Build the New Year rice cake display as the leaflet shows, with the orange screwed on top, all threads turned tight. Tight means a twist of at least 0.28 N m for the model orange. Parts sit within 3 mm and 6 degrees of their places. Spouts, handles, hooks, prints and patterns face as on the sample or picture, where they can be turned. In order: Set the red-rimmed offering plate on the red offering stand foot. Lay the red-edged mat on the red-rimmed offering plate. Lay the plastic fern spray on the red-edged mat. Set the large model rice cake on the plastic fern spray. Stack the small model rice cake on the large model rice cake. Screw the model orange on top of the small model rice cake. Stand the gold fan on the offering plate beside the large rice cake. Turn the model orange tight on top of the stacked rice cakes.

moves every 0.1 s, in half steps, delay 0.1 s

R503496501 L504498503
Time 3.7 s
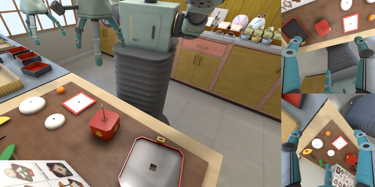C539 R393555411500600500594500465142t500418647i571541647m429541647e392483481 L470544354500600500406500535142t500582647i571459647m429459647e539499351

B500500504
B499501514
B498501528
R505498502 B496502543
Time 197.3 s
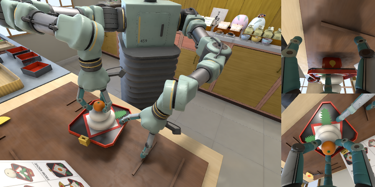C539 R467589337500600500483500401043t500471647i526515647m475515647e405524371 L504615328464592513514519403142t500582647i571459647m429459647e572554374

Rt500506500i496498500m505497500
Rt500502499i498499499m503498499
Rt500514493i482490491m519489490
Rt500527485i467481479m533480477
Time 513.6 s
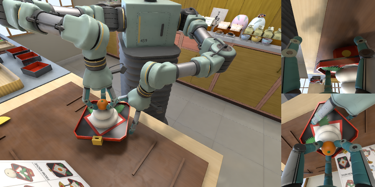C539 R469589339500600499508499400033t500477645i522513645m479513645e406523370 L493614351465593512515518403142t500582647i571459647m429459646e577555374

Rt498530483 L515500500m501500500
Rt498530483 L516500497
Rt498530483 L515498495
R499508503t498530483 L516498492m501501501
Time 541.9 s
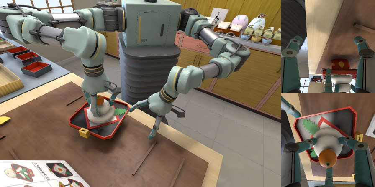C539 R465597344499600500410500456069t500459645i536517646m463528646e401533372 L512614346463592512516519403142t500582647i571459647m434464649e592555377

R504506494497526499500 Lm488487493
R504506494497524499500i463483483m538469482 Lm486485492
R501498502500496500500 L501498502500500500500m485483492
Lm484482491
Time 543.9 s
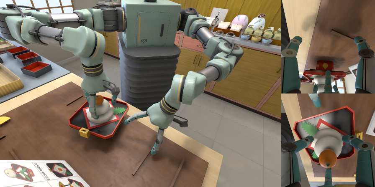C539 R465597344501600500410500456089t500448646i545525646m453528647e400533372 L510614329463593507531519407142t500582647i571459647m429459646e583554375

R496496506500494500500 L469502453
R498496505500494500500m501499500 L475502470498494501500
R499496507 L483500483
R501496506499496503500 L491500495
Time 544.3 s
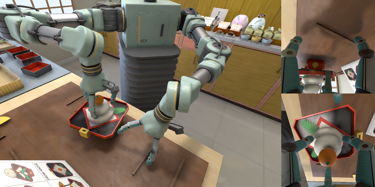C539 R464597345501600500411501454088t500448646i545525646m455526647e400533373 L505615321463593504536519409142t500582647i571459647m429459646e572553374

hold
hold
R501498502500504500500
R501498502499524498500
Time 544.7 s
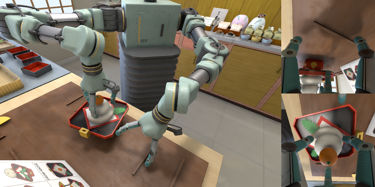C539 R464597345500600499412499452088t500448646i545525646m455526647e400533373 L504615320462593504536519409142t500582647i571459647m429459646e569554373

R501498502499552498500
R502498504499588498500 L502496504
R502496504500618500500
R502496504502636499500
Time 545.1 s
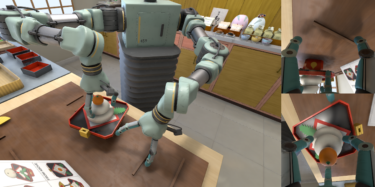C539 R464597345500600499402500481088t500448646i545525646m455526647e399534373 L504615320462593504536519409142t500582647i571459647m429459646e570554373

R501496502500644500500
R501498502499646498500
R502498504499646498500
R502498504499646498500
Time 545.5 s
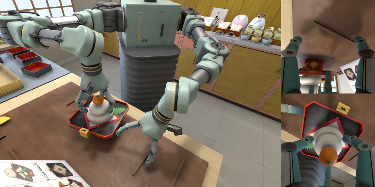C539 R464597345500600499418500557088t500448646i545525646m455526647e399538373 L504615320462593504536519409142t500582647i571459647m429459646e570554373

R502496504500648500500
R501498502500648500500
R502498504502648499500
R501498502499646498500
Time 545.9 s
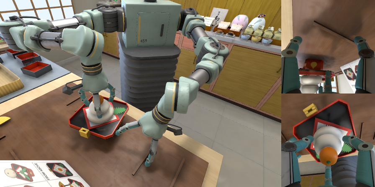C539 R464597345500600499486501599088t500448646i545525646m455526647e400542373 L504615320462593504536518409142t500582647i571459647m429459646e570554373

R503496503499642498500
R503496501499622498500
R502498504500594500500
R502498504500558500500
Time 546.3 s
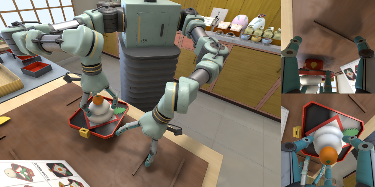C539 R464597345500600499557500582088t500448646i545525646m455526647e400546373 L504615320462593504536518409142t500582647i571459647m429459646e570554373

hold
hold
hold
hold
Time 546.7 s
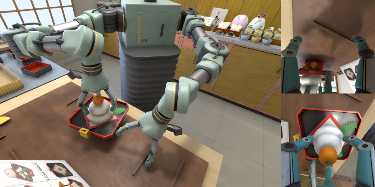C539 R464597345500600499571500570088t500448646i545525646m455526647e400547373 L504615320462593504536519409142t500582647i571459647m429459646e570554373

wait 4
Rt500505500i495498500m504497500 L496496511
R502496504 L491496515
Rt500505500i495498500m504497500
Rt500505500i496497500m504498500
Rt500505500i496497500m504498500
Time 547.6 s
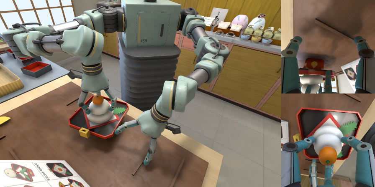C539 R464597345500600499571500570078t500453647i540523646m459524647e400547373 L503615321462593504536518409142t500582647i571459647m429459647e570554373

Rt500499500i496497500m504498500 L500498504
Rt500499500i501500500m504498500
Rm501500500
Rt500513498i485491497m515492497
Rt500526493i469482489m529483489
Rt500535489i459477481m539477481 Lm499499500
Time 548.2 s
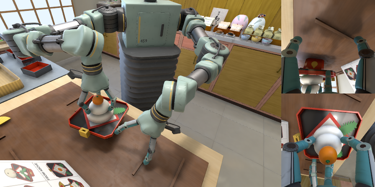C539 R464597345500600499571501570073t500455647i539522646m463521647e400547373 L502615321462593504536519409142t500582647i571459647m429460647e570554373

Rt500533489
Ri461477481
Lm500498500
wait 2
R502502504500492500500 L500496504
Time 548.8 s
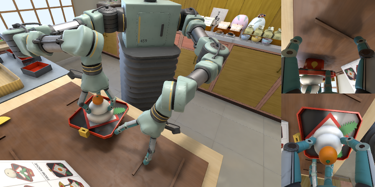C539 R464597345500600499571500570069t500457646i537522646m464521646e400547373 L502615321462593504536519409142t500582647i571459647m429459647e570554373

R502504504500484500500 Lm499499499
R502506504500476500500 L497496503
R502508504500474500500
R503508501500470500500i464475482m540481481 L495498503m497498498
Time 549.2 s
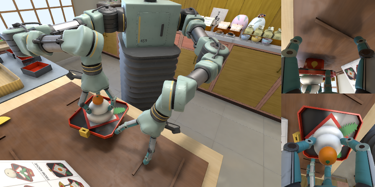C539 R464597345500600499566501575069t500456646i535523646m462519646e400547373 L502615321462593504536519409142t500582647i571459647m431460648e570554373

R503508501500470500500
R503508503500468500500i467473482m542484481 L493498503m494497497
R503506503500470500500 Lm491496496
R506506504503476501500i468472483m543486482 Lm489496496
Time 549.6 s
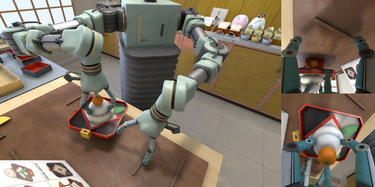C539 R464597345500600499555501583069t500456646i533524645m461517646e399546373 L502615321462592504536519409142t500582647i571459647m436460648e569554373

Lm487496495
Lm485496495
Lm484496494
R504508505500492500500i467472482m543485481 Lm483496494
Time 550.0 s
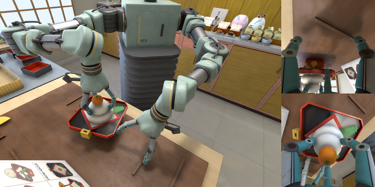C539 R464597345500600499550501587069t500456646i535522646m463519646e400546373 L502615321462592504536519408142t500582647i571459647m435460649e569554373

Lm483496493
Lm483495492
Lm483495492
Rm541485482 Lm483494491
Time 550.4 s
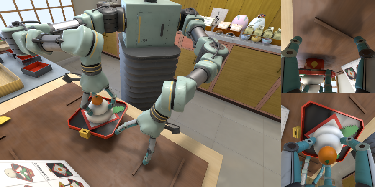C539 R464597345500600499549501587069t500456646i536522646m464520646e399546373 L502615321462593504536518408142t500582647i571459647m432461648e569554373

R506506504502496499500 L497494503
R506506504502502499500 L504486505500500500500m483493491
R504506505502508499500i463474482m539483483 L510476511500504500500
R504506505502510499500 L509466524500512500500m486491492
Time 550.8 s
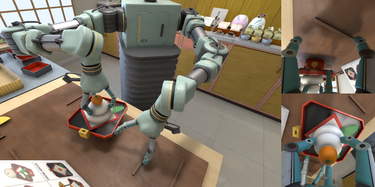C539 R464597345500600499550501586069t500456646i539520646m466521646e400546373 L502615321463593504536518408142t500582647i571459647m426462646e569554373

R504506505500510500500i461476482m536481483 L503462540500520500500m489492493
L495470562500528500500m502498500
Ri458478481m533479483 L491486575500532500500m511503506
R503508505502502499500 L491504575500530500500m512504506
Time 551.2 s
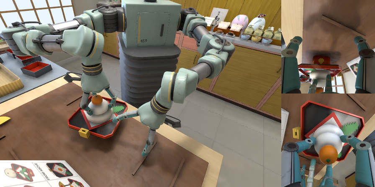C539 R464597345500600499555501584069t500456646i541518646m469523646e400546373 L502610328463593508526518405142t500582647i571459647m418455641e573550373

Ri457479482m532478484 L493516565500522500500m509503504
L498524547500514500500m505502502
R502508504502506499500i457480482m532478484 L498524534
R502508504500512500500 L499518527
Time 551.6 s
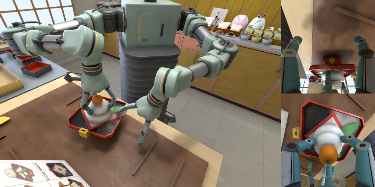C539 R464597345500600499555501584069t500456646i541519646m468522646e400546373 L501612338465593512514518403142t500582647i571459647m428458646e577552374

R502510504500520500500 L499510522
R502510504500530500500i457481482m532476484 L499504518
R502512504502536499500 L499502516
R501512502502542499500i455482482m530474484
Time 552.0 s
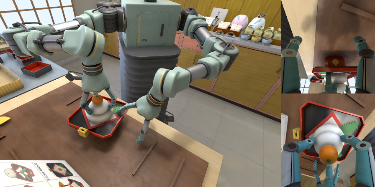C539 R464597345500600499563501578069t500456646i542518646m469523646e400547372 L501614341464593512513518403142t500582647i571459647m428461646e579554374

R499512503502542499500 L500500509m502498501
R498512501500540500500i454483482m529473484 L500500504m503499501
R498512501499534498500
R498512501499524498500i454484482m529472484 Lm504499502
